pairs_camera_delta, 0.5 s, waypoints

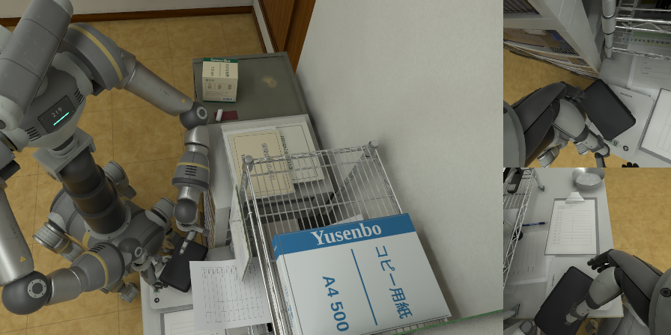R -284 352 1268, 50 6 86, -22 97 6, 81, tips 13 -11 103, 18 89 104, 4 89 106, -11 90 102, -24 88 86. L -221 266 1294, -30 89 35, -21 29 -93, 81, tips 13 11 103, 17 -89 104, 3 -90 105, -10 -90 102, -24 -88 86. Camera 2171, 10 -49 -87

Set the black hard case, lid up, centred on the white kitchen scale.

R: position x=+11 y=+20 z=+28 rotation rx=+6.8 ry=-2.6 rz=-2.0 thumb thumb_x=+0 thumb_y=+0 thumb_z=+0 index index_x=+0 index_y=+0 index_z=+0 middle middle_x=+0 middle_y=+0 middle_z=+0 ring ring_x=+1 ring_y=-1 ring_z=+0 | L: position x=-25 y=+21 z=-18 rotation rx=+5.7 ry=+2.9 rz=+0.9 thumb thumb_x=+0 thumb_y=+0 thumb_z=+0 index index_x=+0 index_y=+0 index_z=+0 middle middle_x=+0 middle_y=+0 middle_z=+0
